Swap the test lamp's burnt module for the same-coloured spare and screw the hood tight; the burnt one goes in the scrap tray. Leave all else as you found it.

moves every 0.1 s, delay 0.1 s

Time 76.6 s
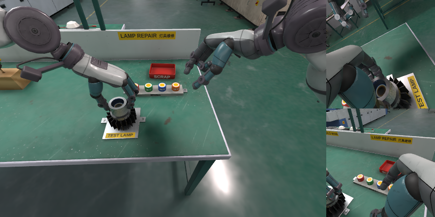C548 R521554339443581486477500597031t522523653i522594655m508554593e650570279 L462578331500600499404500473049t520478653i531408655m506409654e350490264

L501500500501476500500t504475495i499515497e506474490
L501500499501476501500e503486493
L501500499501476501500e499498496
L501500500501476501500e495507498
L501500500501476500500e493516501
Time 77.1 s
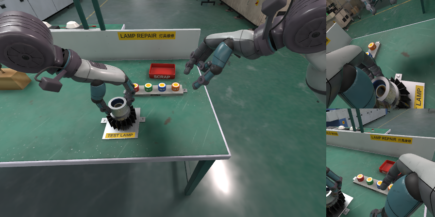C548 R521554340443581486477500597031t522523653i522594655m508554593e650571279 L462578331500600499425499434049t519478653i530408655m506409654e352482259

L501500500501474500500e492524505
L501500500501468501500t506475495e493531513
L501499500501464501500e499533521
L501499500501460501500e506534531
L501499500501455501500t506474495i499516497e519527543
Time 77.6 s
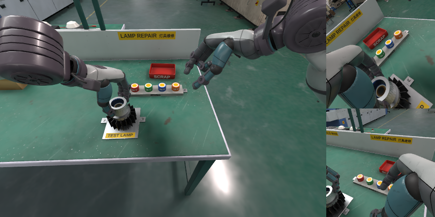C548 R521554339443581487477500597031t522523653i522594655m508554593e650570279 L462578331501600499472499404049t520478653i530408655m506409654e349494263

L501499500501450501500
L502499500500447501500e545490555
L502499500500446502500
L502500500500445503500e558480552
L502500500499447503500e555483544
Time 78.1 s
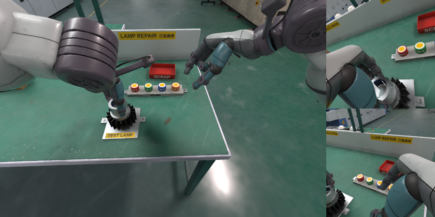C548 R521554340443581487477500597031t522523653i522594655m508554593e650571279 L462578331502600500559499419049t521477653i530407655m506409654e364498287

L503500500499453502500e549480532
L502499500499462502500e536479520
L501497500499479502500
L501495500
hold
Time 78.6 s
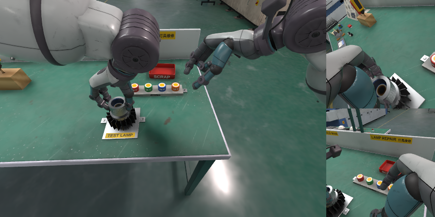C548 R521554339443581486477500597031t522523653i522594655m508554593e649571279 L462577331501600500596499471049t523477653i530406655m506409654e383489300

hold
hold
L500488500500500500500
L499477500e498486492
L496468500t501475494i499518496e495483488
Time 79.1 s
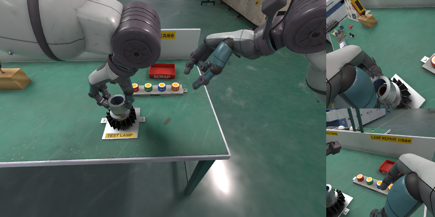C548 R521554339443581486477500597031t522523653i522594655m508554593e650571279 L462574331500600500596500471049t523477654i530406655m506409654e384488299

R499500499 L490468499e490484484
R491502499 L476475499e478491477
R481503498 L462484499e467500471
R468505498 L451492499t502473494i499519496e459506465
R459506497 L447496498e459509462
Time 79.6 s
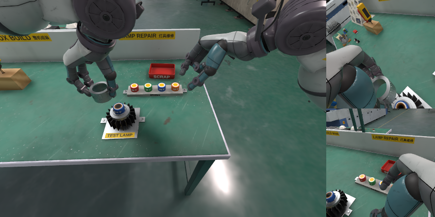C548 R516555339442581487477500597031t522523653i522594655m508554593e647572282 L451561331500600500596500471049t523477653i530407655m506409654e374483289

R454508496 L448498498e460512461
R453508495 L452499498500500501500e464513463
R453509495 L461499499e473512470
R453509495 L473499499e482508478
R455508496 L486499500
